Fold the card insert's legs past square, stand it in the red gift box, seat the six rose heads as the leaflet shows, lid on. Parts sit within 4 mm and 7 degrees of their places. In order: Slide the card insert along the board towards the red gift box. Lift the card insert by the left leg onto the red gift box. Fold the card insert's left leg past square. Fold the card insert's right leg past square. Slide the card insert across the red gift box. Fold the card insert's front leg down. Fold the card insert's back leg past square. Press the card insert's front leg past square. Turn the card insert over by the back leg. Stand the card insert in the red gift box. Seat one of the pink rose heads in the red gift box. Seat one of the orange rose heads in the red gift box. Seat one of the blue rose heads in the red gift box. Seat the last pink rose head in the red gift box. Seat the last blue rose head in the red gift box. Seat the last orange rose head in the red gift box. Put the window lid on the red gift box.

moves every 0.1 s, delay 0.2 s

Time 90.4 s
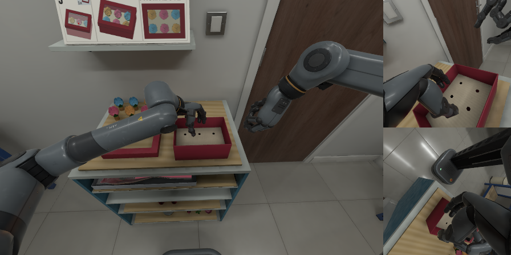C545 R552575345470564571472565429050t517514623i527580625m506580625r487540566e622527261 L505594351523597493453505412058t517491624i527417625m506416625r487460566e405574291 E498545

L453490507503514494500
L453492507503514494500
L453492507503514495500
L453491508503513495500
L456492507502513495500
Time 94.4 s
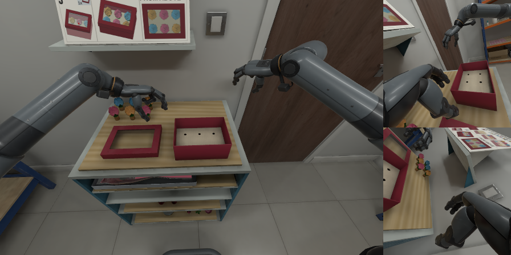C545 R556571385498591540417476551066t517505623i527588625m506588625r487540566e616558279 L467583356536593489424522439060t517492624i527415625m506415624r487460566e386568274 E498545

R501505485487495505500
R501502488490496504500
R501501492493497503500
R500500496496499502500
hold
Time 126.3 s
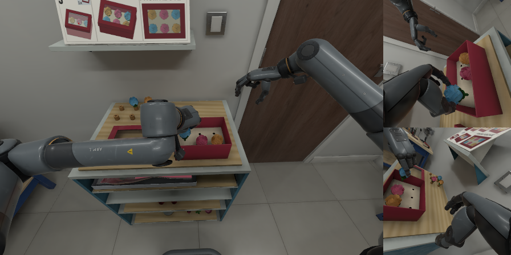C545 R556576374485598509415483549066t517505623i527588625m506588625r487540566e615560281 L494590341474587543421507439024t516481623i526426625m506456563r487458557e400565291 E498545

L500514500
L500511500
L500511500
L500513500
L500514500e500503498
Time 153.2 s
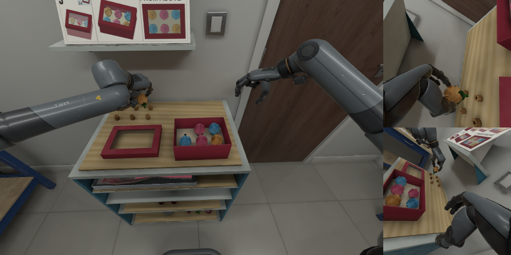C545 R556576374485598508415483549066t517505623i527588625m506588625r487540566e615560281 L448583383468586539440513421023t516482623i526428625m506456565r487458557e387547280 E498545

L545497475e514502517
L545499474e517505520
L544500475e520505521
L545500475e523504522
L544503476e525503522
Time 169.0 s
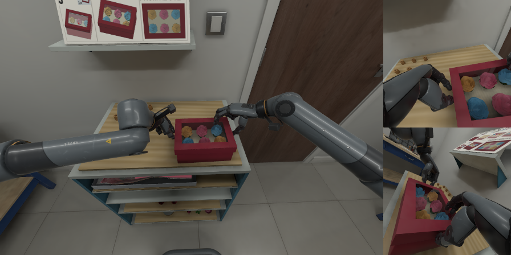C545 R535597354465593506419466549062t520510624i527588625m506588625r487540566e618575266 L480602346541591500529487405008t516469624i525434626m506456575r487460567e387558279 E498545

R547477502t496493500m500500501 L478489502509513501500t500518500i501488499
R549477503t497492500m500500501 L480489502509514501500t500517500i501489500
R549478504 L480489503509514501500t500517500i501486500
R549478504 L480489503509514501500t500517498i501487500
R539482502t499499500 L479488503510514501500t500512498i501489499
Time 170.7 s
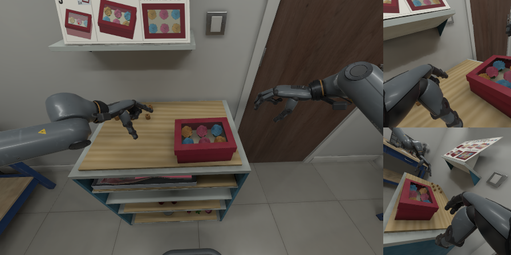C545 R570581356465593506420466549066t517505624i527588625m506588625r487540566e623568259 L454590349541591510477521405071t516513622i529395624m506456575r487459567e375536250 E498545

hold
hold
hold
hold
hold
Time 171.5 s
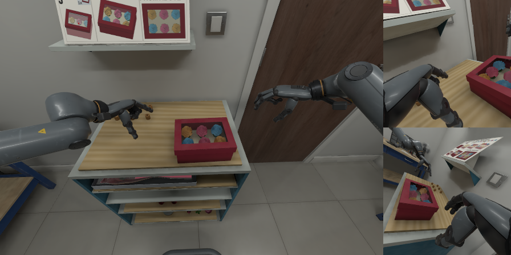C545 R570581356465593506420466549066t517505624i527588625m506588625r487540566e623568259 L454589349541591510477521405071t516513622i529395624m506456575r487459567e375536250 E498545

hold
hold
hold
hold
hold
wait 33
done
